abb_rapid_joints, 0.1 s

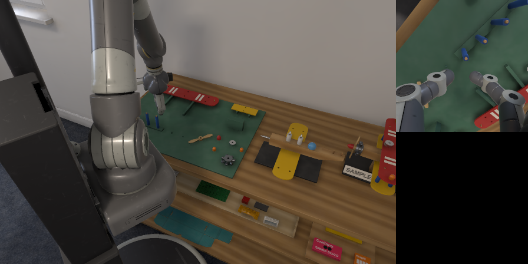R joints -58 28 -4 119 -2 34 -35, 339 392 897, 2 7 -100, 27 96 7, 24, tips 0 -25 176, 30 124 157, 0 22 178, -30 125 157. Torso joints 773. Base. Camera -50 -518 1636, 40 63 -67, 84 -55 -2
MoveAbsJ [-57.6,28.0,-4.4,119.2,-1.7,33.8,-35.0], vmax, fine, tool0;
g_MoveTo 24.3;
Set_thumb [0.0,-25.1,175.9];
Set_index [30.3,124.4,157.0];
Set_middle [0.0,22.5,178.3];
Set_ring [-30.3,124.5,156.8];
Set_torso [772.8];
Set_base [0.0,0.0,0.0];

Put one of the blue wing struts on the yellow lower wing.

MoveAbsJ [-59.4,28.7,-4.1,118.2,-2.2,34.2,-33.7], vmax, fine, tool0;
g_MoveTo 24.6;
Set_thumb [0.0,-25.9,175.8];
Set_index [30.3,124.2,157.0];
Set_middle [0.0,22.6,178.3];
Set_ring [-30.3,124.2,156.7];
